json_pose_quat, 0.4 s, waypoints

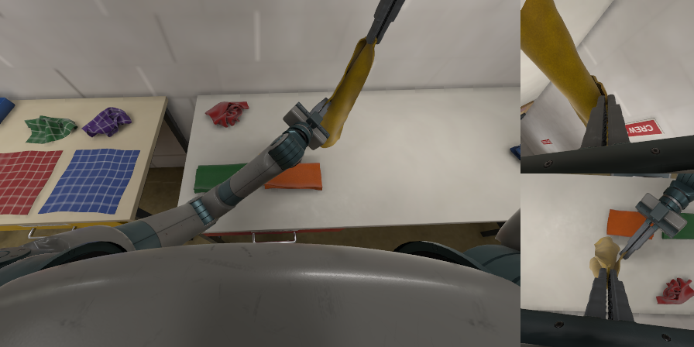R 596 -267 1323, 0 0 -100, 7 100 0, 4. L 592 -210 1132, 82 -56 -15, 56 71 42, 4. Base. Head 0 62. Camera 120 -2 1547, 47 0 -88, 0 -100 0
{"right": {"position": [0.596, -0.267, 1.323], "rotation": [0.002, -0.037, -0.999, -0.001], "gripper": 0.004}, "left": {"position": [0.592, -0.210, 1.132], "rotation": [0.651, 0.374, 0.659, -0.052], "gripper": 0.004}, "base": [0.000, 0.000, 0.000], "head": [0.000, 1.082]}

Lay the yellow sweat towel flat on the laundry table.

{"right": {"position": [0.597, -0.265, 1.323], "rotation": [-0.003, -0.028, -1.000, 0.003], "gripper": 0.002}, "left": {"position": [0.593, -0.206, 1.133], "gripper": 0.006}, "head": [-0.004, 1.075]}
